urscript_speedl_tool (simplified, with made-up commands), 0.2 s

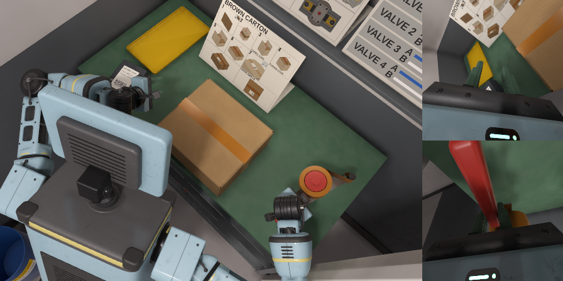R 345 1169 244, 44 86 25, -57 6 82, 22. L -151 1053 631, 45 60 66, 0 74 -67, 40. Base. Camera 2199, 3 93 38, 100 -3 0

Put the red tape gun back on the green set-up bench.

right: speedl(in_tool([0.025, -0.001, 0.034, -0.08, 0.14, -0.14]), a=5)
right: rq_move(254)
left: speedl(in_tool([-0.219, 0.042, 0.013, -0.11, 0.08, 0.24]), a=5)
left: rq_move(162)
set_base([0.000, 0.000, 0.00])
